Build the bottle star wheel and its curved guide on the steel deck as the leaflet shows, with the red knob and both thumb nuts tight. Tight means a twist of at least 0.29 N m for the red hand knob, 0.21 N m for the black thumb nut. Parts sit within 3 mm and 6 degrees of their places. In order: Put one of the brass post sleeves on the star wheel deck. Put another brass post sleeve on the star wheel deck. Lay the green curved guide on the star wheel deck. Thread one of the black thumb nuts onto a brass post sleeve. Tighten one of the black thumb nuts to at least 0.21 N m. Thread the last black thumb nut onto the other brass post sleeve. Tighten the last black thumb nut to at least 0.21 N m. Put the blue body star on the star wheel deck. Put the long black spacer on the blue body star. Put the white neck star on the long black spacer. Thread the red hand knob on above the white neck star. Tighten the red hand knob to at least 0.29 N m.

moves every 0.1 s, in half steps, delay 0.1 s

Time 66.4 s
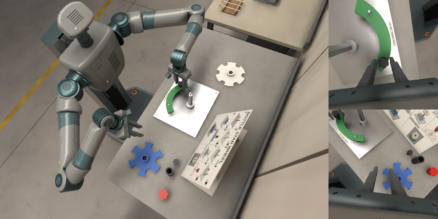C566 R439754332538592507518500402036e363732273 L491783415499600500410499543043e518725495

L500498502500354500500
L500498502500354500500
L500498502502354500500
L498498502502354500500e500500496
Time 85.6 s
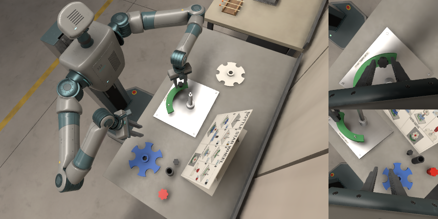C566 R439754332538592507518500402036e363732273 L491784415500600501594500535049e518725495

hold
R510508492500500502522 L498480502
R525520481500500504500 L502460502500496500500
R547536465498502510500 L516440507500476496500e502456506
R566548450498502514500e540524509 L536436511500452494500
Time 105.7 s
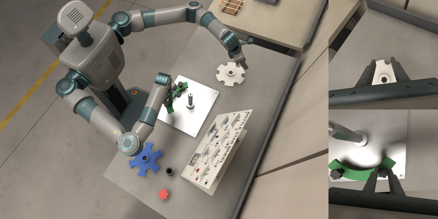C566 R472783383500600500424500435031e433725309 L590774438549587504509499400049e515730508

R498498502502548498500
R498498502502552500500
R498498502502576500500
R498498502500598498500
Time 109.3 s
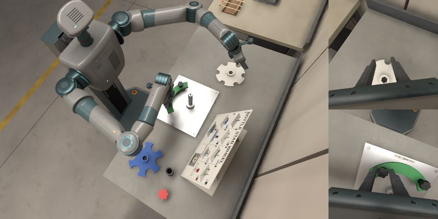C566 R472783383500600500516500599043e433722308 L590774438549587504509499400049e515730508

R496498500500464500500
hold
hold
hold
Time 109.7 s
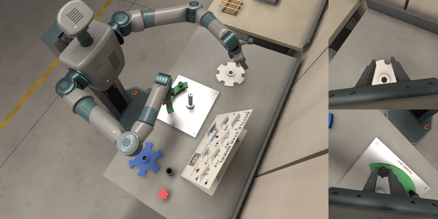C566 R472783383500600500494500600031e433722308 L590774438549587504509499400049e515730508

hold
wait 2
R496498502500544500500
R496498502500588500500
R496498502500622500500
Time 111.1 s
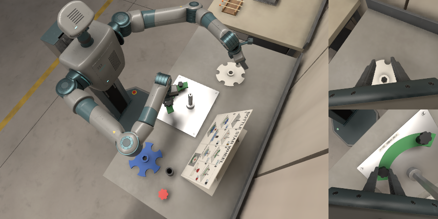C566 R472783383500600500600500498031e433722308 L590773438549587504509499400049e515730508

R498498502502642500500
R498498502502642500500
R498498502502642500500
R498498502502642500500e498502498
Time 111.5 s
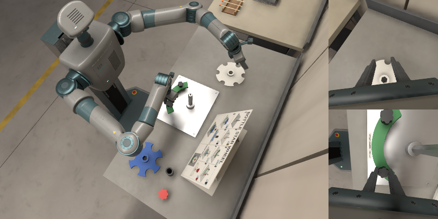C566 R472783383500600500561500421031e433723308 L590773438549587504509499400049e515730508

R498498502502642500500
R498498502502642500500
R498498502502642500500
R498498502502642500500
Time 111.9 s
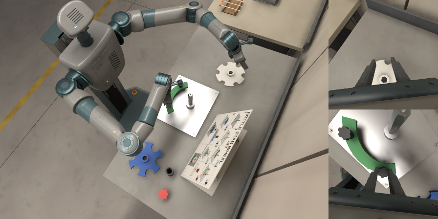C566 R472783383500600500495500400031e433723308 L590773438549587504509499400049e515730508

R498498502502640500500
R498498502502640498500
R498498500502640498500
R498498500502640498500
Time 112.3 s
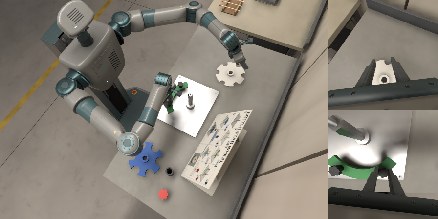C566 R472783383500600500425500434031e433725308 L590774438549587504509499400049e515730508

R498498500502634498500
R498498500502598498500e498500498
R498498500500558498500
R498498500500528498500
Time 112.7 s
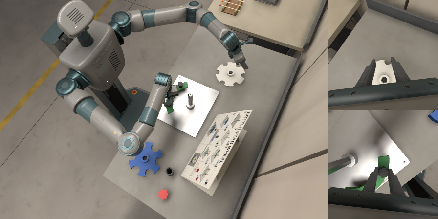C566 R472784383500600500400500495031e433725308 L590774438549587504509499400049e515730508

R498498500500514498500
R498498500500510498500
R498498500500508498512
hold
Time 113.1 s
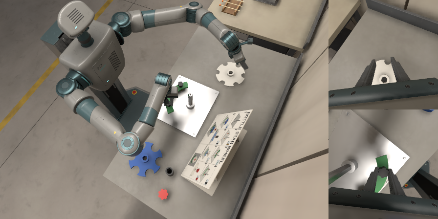C566 R472784383500600500400500505036e433725308 L590773438549587504509499400049e515730508

hold
hold
R498498500500494500500
R498498500500458500500
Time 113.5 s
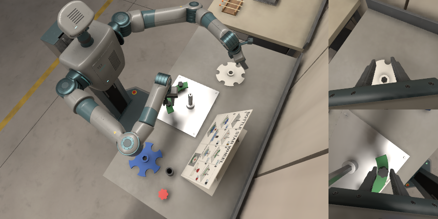C566 R472783383500600500400500506043e433725308 L590773438549587504509499400049e515730508

R498498500500416500500
R498498500500384500500
R496498500500370500500
R496498500500364500500
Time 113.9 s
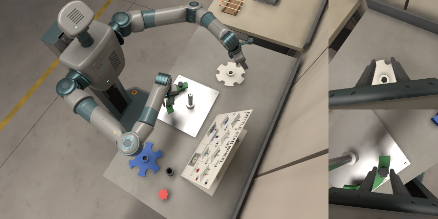C566 R472783383500600500408500462043e433724308 L590773438549587504509499400049e515730508

R496498500500362498500
R498498498500362498500
R498498498500364498500
R498498498500364500500
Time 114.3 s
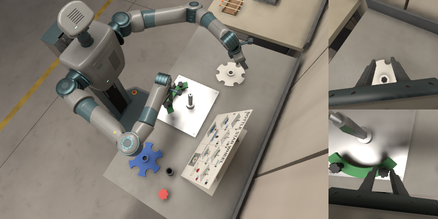C566 R472783383500600500461500408043e433724308 L590773438549587504509499400049e515730508

R498498500500364500500
R498498500500362500500
R498498500500362500500
R496498500500362498500
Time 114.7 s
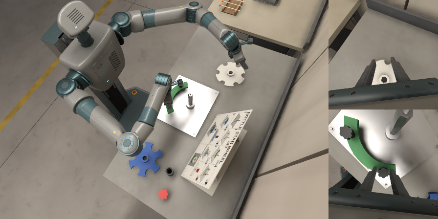C566 R472783383500600500537500407043e433724308 L590774438549587504509499400049e515730508

R496498500500364498500
R496500500500364498500e498494498
R498500500500364500500
R498498500498364500500
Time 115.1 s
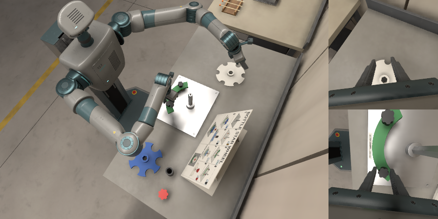C566 R472783383501600501592500460043e433723308 L590773438549587504509499400049e515730508

R498498500498362500500
R498498500500362500500
R498498498500362500500
R496498498500364500500
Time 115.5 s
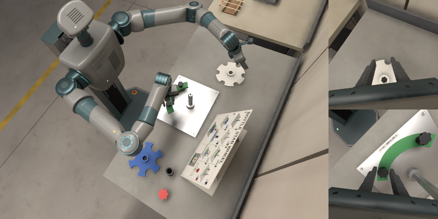C566 R472783383500600500593500537043e433722308 L590774438549587504509499400049e515730508

R496498500500364500500
R496498500500364500500
R498498500500368498500
R498498500500398498500
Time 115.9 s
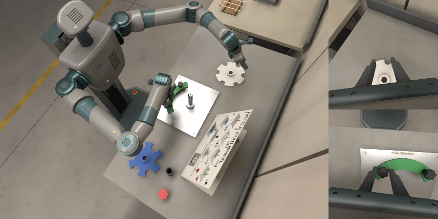C566 R472783383500600500541500591043e433722308 L590773438549587504509499400049e515730508

R498498500500432498476
R498498500500464500500
hold
R498498500500494500500
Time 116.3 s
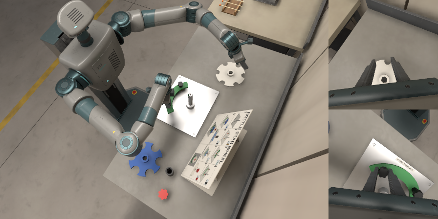C566 R472783383500600501503499600031e433722308 L590773438549587504509499400049e515730508

hold
hold
hold
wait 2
R498500502500542500500
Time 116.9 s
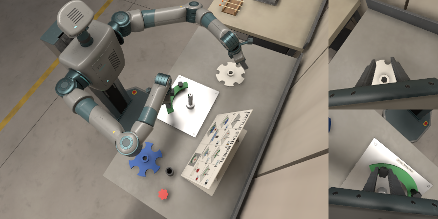C566 R472783383500600500501500600031e432722308 L590773438549587504509499400049e515730508

R498500502500586500500
R498500502500620500500
R498500502500632500500e502500502
R498500500500636500500
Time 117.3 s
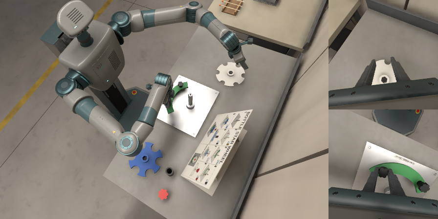C566 R472783383500600500546500589031e433722308 L590773438549587504509499400049e515730508

R498500500502636500500
R498500500502638500500
R498500500502638500500
R498500502502636500500
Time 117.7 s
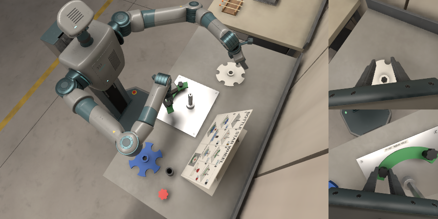C566 R472783383500600500595500532031e433722308 L590773438549587504509499400049e515730508

R498500502502636500500
R498500502502636500500
R498500502502636500500e500504500
R498500502502636500500
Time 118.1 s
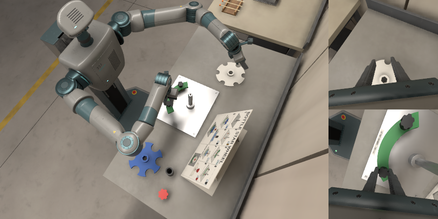C566 R472783383500600500590500456031e433723308 L590773438549587504509499400049e515730508

R498500502502636500500
R498500502502636500500
R498500502502636498500
R498500502502636498500
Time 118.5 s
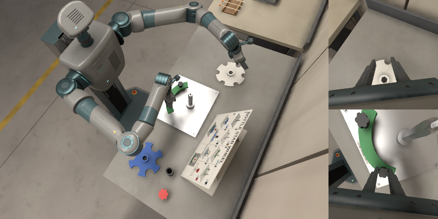C566 R472784383500600499534500406031e433723309 L590773438549587504509499400049e515730508

R498500502502636498500
R498500502502636498500
R498500502502632498500
R498500502502608498500
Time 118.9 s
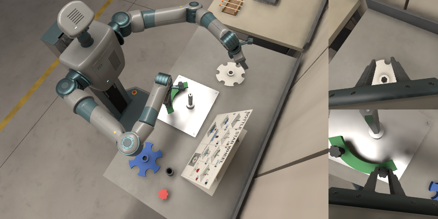C566 R472784383500600500458500409031e433724309 L590773438549587504509499400049e515730508

R498500502502580498500
R498498502502560498500
R498498502502550498500
R498498502502546498500
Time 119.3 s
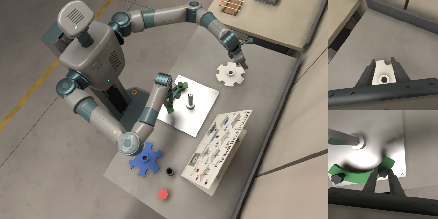C566 R472784383499600500419500441031e433725309 L590773438549587504509499400049e515730508

R498498502502544498500
R498498502500544498500
R498498502500544498500
R498498502500546498500e500498500
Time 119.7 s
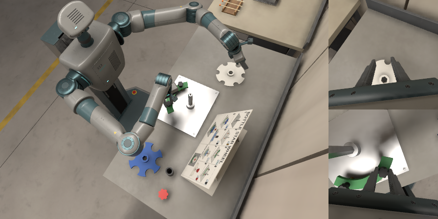C566 R472784383499600500408499460031e433725309 L590773438549587504509499400049e515730508

R498498502500546498500
R498498502500544498500
R498498502500542498500
R498498502500538498500
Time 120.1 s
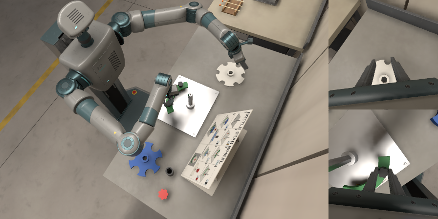C566 R472784383499600500401499485031e433725309 L590773438549587504509499400049e515730508

R498498502500530498512
R498498502500520498500
hold
hold
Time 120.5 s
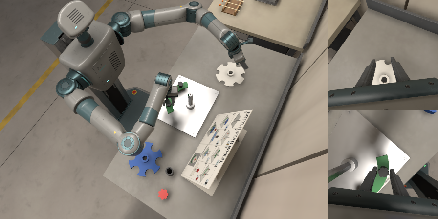C566 R472784383500600500400500502043e433725309 L590774438549587504509499400049e515730508

R496500496500494500500
R496500498500456500500
R498500498500416500500
R498498500500384498500
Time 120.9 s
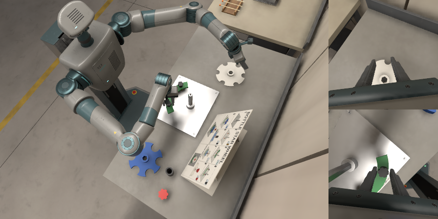C566 R472784383500600500400500490043e433725308 L590773438549587504509499400049e515730508

R498498500500370498500
R498498500500366498500
R498498500500364500500
R498498500500364500500
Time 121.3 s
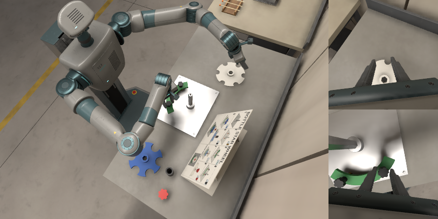C566 R472784383500600500432500427043e433725308 L590773438549587504509499400049e515730508

R498498500500364500500
R496498500500364498500
R496498500500364498500e500490500
R496498500500364498500
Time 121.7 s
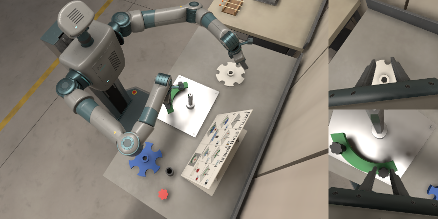C566 R472784383500600500503500400043e433724308 L590774438549587504509499400049e515730508

R498498498500364500500
R498498498500364500500
R498498498500364500500
R498498500500364500500
